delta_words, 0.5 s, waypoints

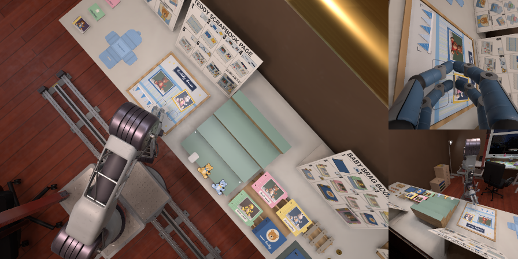R -198 1105 167, 10 53 84, 50 -76 42, 0, tips 18 -6 146, 18 7 146, -18 9 147, -18 -7 147. Base. Camera 1192, -1 100 6, 100 1 0

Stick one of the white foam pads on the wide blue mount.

R left 16 down 33 away 48 tipnear 2 tipleft 2t500502499i500497498m500495498r500505498 B500500500
